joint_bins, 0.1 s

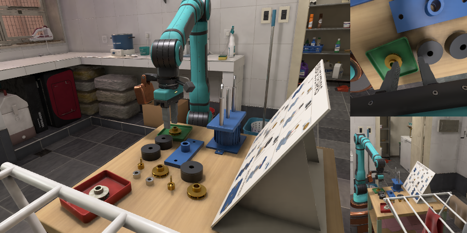R joints 5 -2 112 0 69 104, 618 -50 864, 1 0 -100, 95 -32 1, 37. Camera 1333 107 1170, -91 -18 -36, -18 98 -5

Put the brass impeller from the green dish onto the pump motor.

127 125 131 128 127 129 86
